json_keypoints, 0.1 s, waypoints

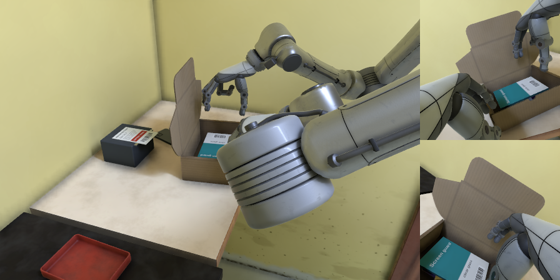R 624 -191 156, 10 12 -99, 99 11 11, 85, tips 10 0 134, 26 100 135, 7 102 135, -11 44 70. L 515 -55 114, 20 -30 -93, -98 -15 -16, 31, tips 15 -26 134, 26 -74 136, 6 -74 135, -11 -44 71. Base. Camera 378 637 544, 29 -82 -50, -94 -33 -1
{"right": {"points": [611.5, -204.5, 274.8, 571.9, -196.5, 150.3, 675.2, -184.5, 162.2], "thumb": [10.3, 0.3, 133.9], "index": [25.9, 100.1, 135.5], "middle": [7.2, 102.1, 135.1], "ring": [-10.5, 43.5, 69.9]}, "left": {"points": [491.2, -19.2, 225.8, 490.3, -59.2, 109.8, 540.3, -51.7, 118.1], "thumb": [14.6, -26.4, 134.3], "index": [25.8, -74.1, 135.5], "middle": [6.4, -73.7, 135.5], "ring": [-10.7, -43.5, 70.9]}, "base": [0.0, 0.0, 0.000]}

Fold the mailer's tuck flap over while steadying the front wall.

{"right": {"points": [591.4, -218.9, 354.5, 577.8, -205.0, 229.5, 655.6, -198.3, 247.4], "thumb": [12.8, 13.3, 133.9], "index": [25.9, 86.9, 135.5], "middle": [7.2, 88.2, 135.1], "ring": [-10.6, 43.4, 71.1]}, "left": {"points": [527.2, -49.4, 200.3, 528.7, -89.9, 85.1, 573.5, -82.9, 92.3], "thumb": [15.6, -30.2, 134.2], "index": [25.9, -70.9, 135.5], "middle": [6.4, -70.9, 134.5], "ring": [-10.8, -43.9, 70.4]}, "base": [0.3, 0.0, 0.000]}
